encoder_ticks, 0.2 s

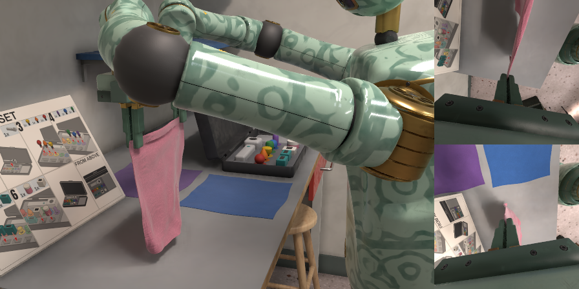R joints 119 21 -87 86 -119 124 -67, 534 -78 247, 0 0 -100, -100 0 0, 3. L joints 123 29 -92 90 148 -120 12, 536 132 246, 0 0 -100, -100 0 0, 3. Torso joints 220. Base. Camera 135 863 469, 30 -91 -27, -95 -31 -1
3405,2285,1057,3022,693,3456,1290,3,3446,2379,996,3070,3731,682,2186,3,220,0,0,2048

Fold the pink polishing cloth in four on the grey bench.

3413,2280,1052,3008,694,3459,1279,6,3451,2372,996,3052,3737,673,2181,6,220,0,0,2048
